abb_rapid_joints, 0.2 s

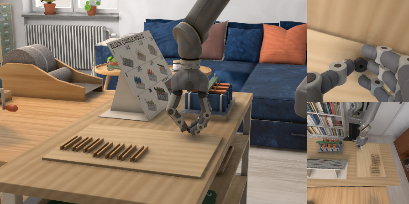R joints -60 34 -49 125 31 45 129, 470 129 824, 0 0 -100, -94 -35 0, 19, tips 0 -17 173, 30 14 175, 0 25 179, -30 12 175. Torso joints 696. Camera -26 1428 1264, 41 -87 -26, -90 -43 -1
MoveAbsJ [-59.9,34.2,-49.1,125.1,30.8,45.5,128.6], vmax, fine, tool0;
g_MoveTo 19.1;
Set_thumb [0.0,-17.0,173.5];
Set_index [30.3,13.9,174.9];
Set_middle [0.0,25.4,179.0];
Set_ring [-30.3,12.2,174.9];
Set_torso [696.5];

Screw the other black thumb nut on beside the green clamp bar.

MoveAbsJ [-61.7,29.9,-52.3,124.8,23.5,48.9,126.6], vmax, fine, tool0;
g_MoveTo 4.1;
Set_thumb [0.0,-6.2,168.8];
Set_index [30.3,11.9,174.9];
Set_middle [0.0,6.5,172.8];
Set_ring [-30.3,10.2,174.4];
